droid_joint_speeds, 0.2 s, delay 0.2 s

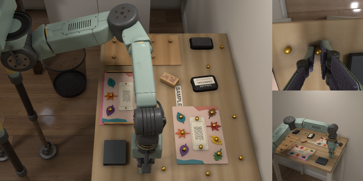R joints -10 104 91 96 76 87 7, 636 -332 17, 0 0 -100, -100 5 0, 10. Torso joints 567. Base. Camera 602 -820 1016, 0 61 -79, 100 0 0

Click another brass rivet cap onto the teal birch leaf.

[-0.18, 0.15, -0.20, 0.13, -0.17, 0.13, 0.01, 1.00, 0.000, 0.000, 0.000, 0.00]
